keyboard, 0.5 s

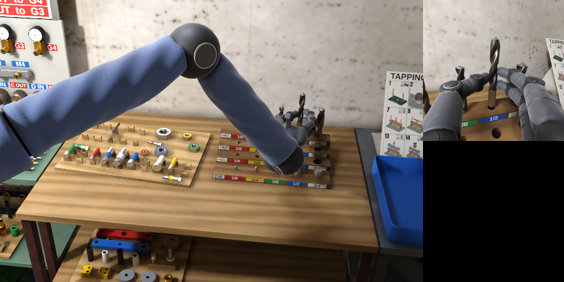R 294 815 1467, 39 -1 92, 92 0 -39, 12, tips 0 -18 176, 15 16 178, -15 16 178. Base. Camera 967, 0 53 85, 100 -1 0

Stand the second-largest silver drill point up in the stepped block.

> f12 s1 i1 x12
